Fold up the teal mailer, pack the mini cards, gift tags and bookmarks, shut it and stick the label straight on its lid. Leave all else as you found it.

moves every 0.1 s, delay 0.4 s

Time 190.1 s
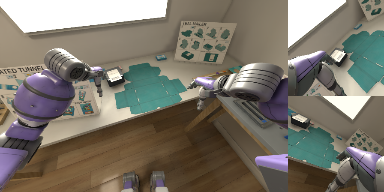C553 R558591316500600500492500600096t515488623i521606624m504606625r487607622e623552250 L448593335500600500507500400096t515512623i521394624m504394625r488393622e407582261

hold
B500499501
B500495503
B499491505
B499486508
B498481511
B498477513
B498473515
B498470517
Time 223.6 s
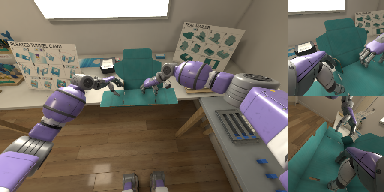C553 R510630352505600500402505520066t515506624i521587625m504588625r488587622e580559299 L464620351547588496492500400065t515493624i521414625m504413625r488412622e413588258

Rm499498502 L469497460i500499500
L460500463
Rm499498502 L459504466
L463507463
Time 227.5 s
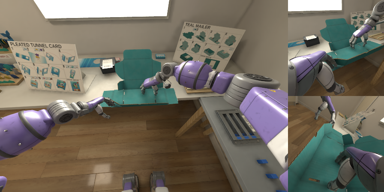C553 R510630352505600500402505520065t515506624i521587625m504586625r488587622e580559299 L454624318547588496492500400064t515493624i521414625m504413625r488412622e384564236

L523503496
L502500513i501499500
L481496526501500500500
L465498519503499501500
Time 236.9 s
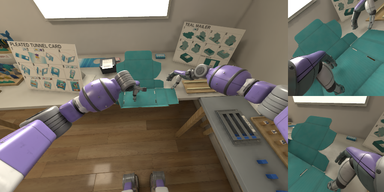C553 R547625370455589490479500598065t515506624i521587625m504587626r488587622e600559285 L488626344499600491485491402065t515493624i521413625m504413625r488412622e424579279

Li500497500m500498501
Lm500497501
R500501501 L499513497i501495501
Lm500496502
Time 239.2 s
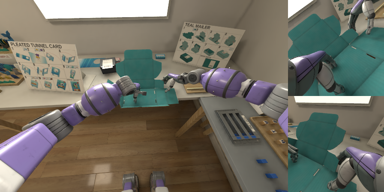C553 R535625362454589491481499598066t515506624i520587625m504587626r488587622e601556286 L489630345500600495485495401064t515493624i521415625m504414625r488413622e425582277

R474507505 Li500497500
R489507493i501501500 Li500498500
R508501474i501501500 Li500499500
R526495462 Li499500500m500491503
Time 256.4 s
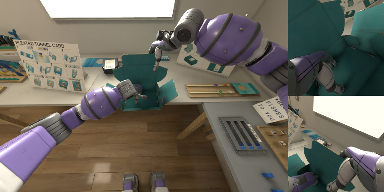C553 R510576357476597494472499596076t515501624i520593625m504592626r488593622e592541297 L491630342500600500480500402067t515493624i521413625m504408626r488413622e424583275

R484498502502497493500e479490508
R491498502502499496500 Lm500514500
R497500501 Lm501515500
hold
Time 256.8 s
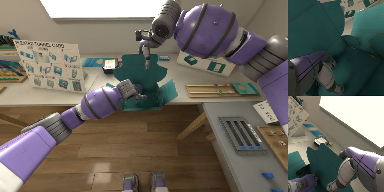C553 R499574358493600498468500595076t515501624i522592626m504592626r488593622e579537304 L491630342500600500480500402067t515493624i521413625m504409625r488413622e424583275

hold
Lm501512500
Lm500507501
R500500501 Lm500505501
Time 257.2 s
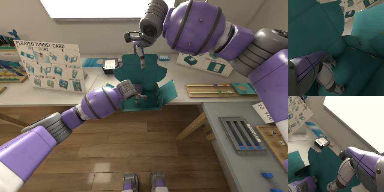C553 R495574358500600500466500594076t515501624i521592625m504592626r488593622e573535307 L491631343500600500479500402066t515493624i521413625m504411625r488413622e424583275

Lm500504502
Lm500502502
Li499499501m499501502
Lm499500502
Lm499499502
Ri500485500m500487499r500485500 Lm500498501
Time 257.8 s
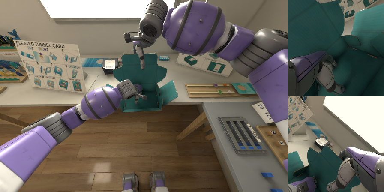C553 R495574358500600501465499594076t515501624i521592625m504592626r488593622e573535307 L491631342500600499479499402062t515493624i521413625m505419625r488413622e424583275

Ri501489501m499489501r498486501 Lm500497501
Ri504493502m499493503r496490502 L497512497
Ri505493502m499493503r498492502 Lm500496502
Ri505492501m500492502r500491501 Li501501500m500495502
Ri502493501m500490500r501489500 Lm500494502
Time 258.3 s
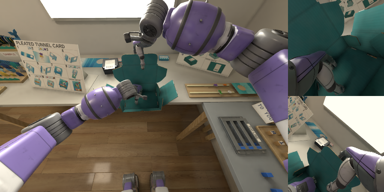C553 R495574358500600501465499594069t515501624i521585625m504586625r488585622e573535307 L491630342500600499479499402063t515493624i520413626m504418625r488413622e424583275

Ri498493501m500489500r501489499 Lm500493502
Ri497494501m501489499r501489499
Ri497495500m501489498r502489498 Li500501500m500492502
Rm501488498r502490498 Li500502500m500491502
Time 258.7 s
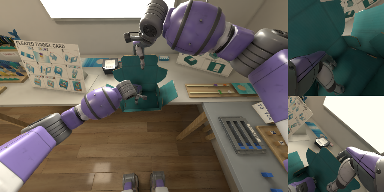C553 R495574358500600501465499594060t515502624i527577627m503576629r485573624e573535307 L491631342501600499479499402063t515493624i521412626m504417625r488413622e424583275

Ri499498500m500488497 Lm500490502
R500500501m500489497
Rm501488495r500499500 Li500503500m499489502
Rm501488495 Lm499488502
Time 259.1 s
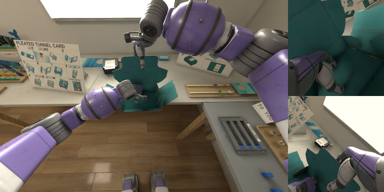C553 R495574358500600501465499594051t515502624i524571628m504564628r487560622e574535307 L491631342500600499479499402064t515493624i521412626m504417625r488413622e424583275

Rt501511501
Rt503527501m500498499 Li500504500m499487502
Rt502526501m500508502 Lm499486502
Rt503526498m501510503
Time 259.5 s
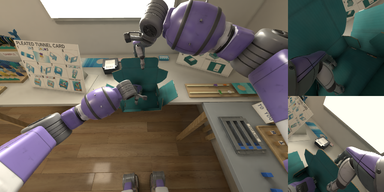C553 R495574358500600501465499594044t515502624i523570628m504551624r488555621e574535307 L491631342500600499479499402064t515493624i521412625m504417625r488413622e424583275

Rt503525496m501511504 Li501505500m499485502
Rt503522495m500510503 Lm499484502
Rm499501501
Rm499497499 Lm499483502
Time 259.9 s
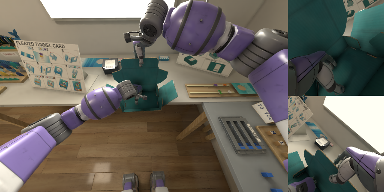C553 R495574358500600501465499594020t518526625i523570628m504550623r488555622e574535307 L491631342500600499479499402064t515493624i521412625m504416625r488413622e424583275

Rt500503499m499492498 Li500503500
Rt499505498m500488496 Lm499482501
Rt498507497 Li499503500
Rt497509496m501487495 Lm499482502
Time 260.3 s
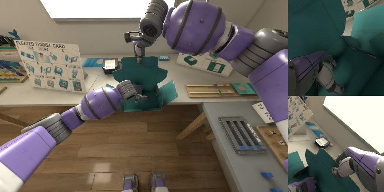C553 R495573358500600501465499594002t521548621i523570628m504560627r488555622e574535307 L491631342500600499479499402063t515493624i522414625m504416625r488413622e424583275

Rt496512494m502486493 Li499503501m500483502
Rt495490503i498483497m501497498r500497500
R500503502i498481497r500496500 Li500501501
R500505502499500500500r500496500 Lm500489502
R500506501t500511496i499492497m500495498r500496500 Lm500491502
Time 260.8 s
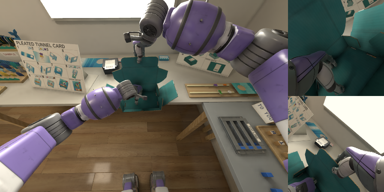C553 R495573358500600501465499594000t520548621i523570628m503557627r488555622e574535307 L491631342500600499479499402065t515493624i521414625m504412624r488413622e424583275

R501506501t503527488i498491495m500493497 Li499500500m500493502
Rt505534482i498487493m501491496 Li499499500m500495502
R500505502t504530484m501493497 Li500499499m500496501
Rt504527485 Li500498499m500497502
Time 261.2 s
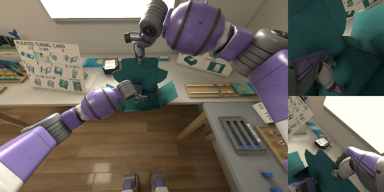C553 R495574359500600500465499594002t516538624i522556627m504554625r488552622e573535307 L491630342500600500479500402067t515493624i521415626m504407625r488413622e424583275

Rm500492496 Lm500498502
R500505501r501496498 Lm500499502
Lm500500502
Lm500501502
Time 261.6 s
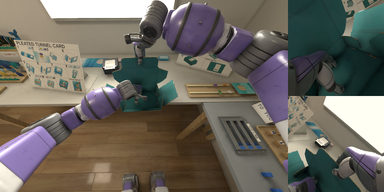C553 R495575359500600501465499594000t517544623i521557626m505553625r488549622e574536307 L491631342500600500479500402067t515493624i521415626m504407625r488413622e424583275

Lm500502502
Lm500503502
R500506501t505527485i500485494 Lm500504502
Lm499505502
Lm499506502
Lm500507502
Lm500507502
L497511497m500508502
R499505499 L497505495494498501500m500509501
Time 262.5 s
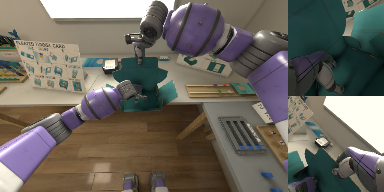C553 R495575359499600501465499594000t518544623i522558626m504553625r488549621e574536307 L491631343500600500479500402067t515493624i521413625m504409625r488413622e424583275

Rt505528484i498486495r500498499 L497496494493497501500
R499505498 L497483492494495501500m500511500
R500505497 L497469491496494501500
L494459484501493500500m500498499
L489456477506492499500m500495499e483493497
L480460474508492499500
